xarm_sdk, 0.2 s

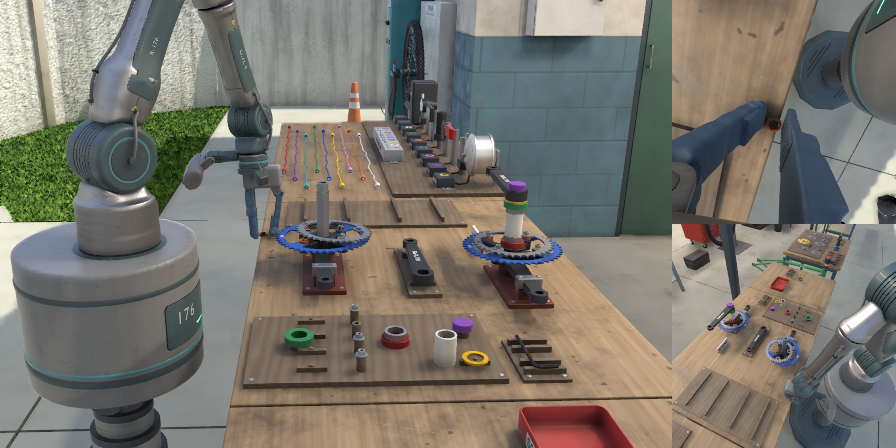R 206 273 1, 8 -10 -99, -95 -31 -4, 23. Base. Camera 756 -1114 513, -25 92 -32, 97 26 0
arm.set_servo_cartesian([205.5, 273.2, 0.8, -177.5, -6.9, -72.4])
arm.set_gripper_position(222)
base.move(0.0, 0.0, 0.0)

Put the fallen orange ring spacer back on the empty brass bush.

arm.set_servo_cartesian([206.3, 273.0, -2.3, -177.4, -6.9, -72.4])
base.move(-0.1, 0.1, 0.0)
